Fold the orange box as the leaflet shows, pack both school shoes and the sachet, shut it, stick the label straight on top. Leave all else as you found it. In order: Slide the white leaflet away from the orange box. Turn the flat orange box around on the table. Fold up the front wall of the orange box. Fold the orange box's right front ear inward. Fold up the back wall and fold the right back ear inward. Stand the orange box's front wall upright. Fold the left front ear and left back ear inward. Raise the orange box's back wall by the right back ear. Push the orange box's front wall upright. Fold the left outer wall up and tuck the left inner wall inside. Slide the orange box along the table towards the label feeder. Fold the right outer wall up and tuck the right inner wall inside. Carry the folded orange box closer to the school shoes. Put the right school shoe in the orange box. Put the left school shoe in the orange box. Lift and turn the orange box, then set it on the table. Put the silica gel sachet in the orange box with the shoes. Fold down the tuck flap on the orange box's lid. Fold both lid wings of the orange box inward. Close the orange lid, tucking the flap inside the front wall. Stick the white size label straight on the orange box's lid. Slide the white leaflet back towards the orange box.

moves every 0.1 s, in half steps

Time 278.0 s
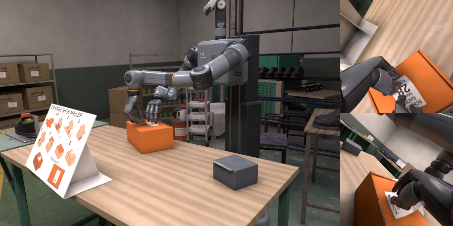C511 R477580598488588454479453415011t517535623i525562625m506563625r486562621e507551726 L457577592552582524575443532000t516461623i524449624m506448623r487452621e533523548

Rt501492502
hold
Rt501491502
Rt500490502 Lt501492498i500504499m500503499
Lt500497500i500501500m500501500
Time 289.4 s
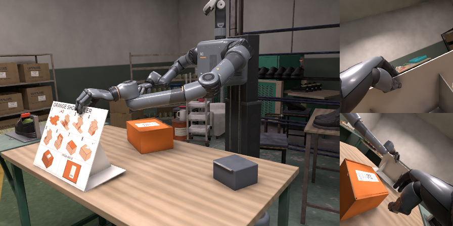C511 R457561643479588457461452421040t517518624i526575625m506575625r485575621e520513758 L407548521433572481554565554000t517460624i524444625m506446625r487447622e541531544

L507498508
L516498518
L528498529
L538498539
L544496547499500502500
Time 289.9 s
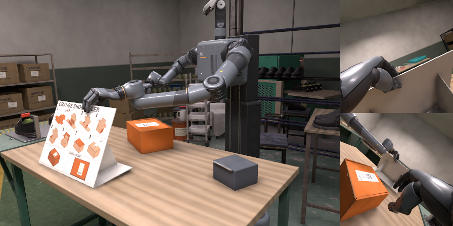C511 R457561643479588457461453421040t517518624i526575625m506575625r485575621e520513758 L413548528433572481554565554000t517460624i524444625m506447625r487449621e547535542

L546496551e537518485
L543498549e533514487
L538500542e526514492
L530504533e521514496
L520506523e513510500
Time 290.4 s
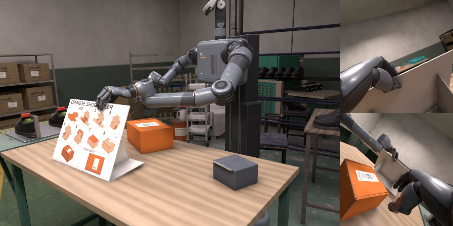C511 R457561643479588457461452421040t517518624i526575625m506575625r485575621e520513758 L423549539433571481554565553000t517460624i524444625m506447625r487449621e555539539

L511508511e507506501
L505508504e503504500
L502506501
hold
hold
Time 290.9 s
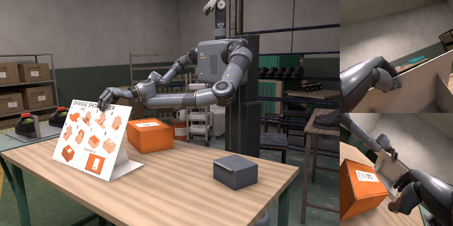C511 R457561643479588457461452421040t517518624i526575625m506575625r485575621e520513758 L424550541433571481554565553000t517460624i524444625m506447625r487449621e556540539

hold
hold
R495498509t500495500i500505500m500505500r500505500 L501502498t501492498i500505499m500503499r500501500
R491496518t500490500i501510500m500511500r499511500 L501500498t500499500i500500501m500501500r500501500
R490496523t500489500i501511500m500511500r499511500 L500498500t500501500i500499500m500499500r500499500
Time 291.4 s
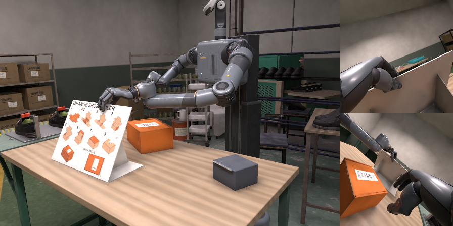C511 R456561646479588457461452421054t517512624i527582625m506582625r484583621e520511759 L424551540433571481554565553000t517461625i524443626m506446625r487449621e556540539

R490496523 L503490502t500501499i500498499m500498499r500498500
R491496521 L511470509t500501499i500497499m500497499r500497500
R491494521 L520454513t500502500i500496500m500497500r500496500
R493494522 L531452516t500508499i501492500m500492500r499493499
R492496524 L543462513t500515499i501488500m500488500r499488500e526492480
